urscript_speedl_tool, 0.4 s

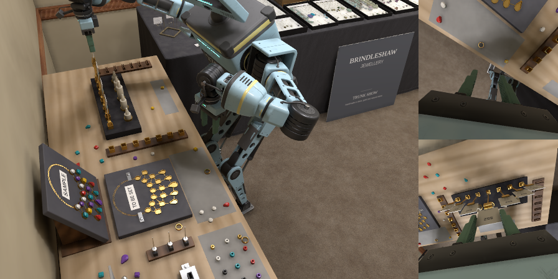R -457 717 1305, 1 100 0, -36 1 93, 49. L 17 851 979, 1 100 1, -66 0 75, 48. Base. Camera 1033, 1 68 73, 100 -2 0

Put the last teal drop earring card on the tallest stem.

speedl(in_tool([0.001, -0.001, 0.009, 0.00, 0.00, 0.00]), a=5) # right
rq_move(164) # right
speedl(in_tool([0.000, 0.000, 0.000, 0.00, 0.00, 0.00]), a=5) # left
rq_move(145) # left
set_base([0.000, 0.000, 0.000])
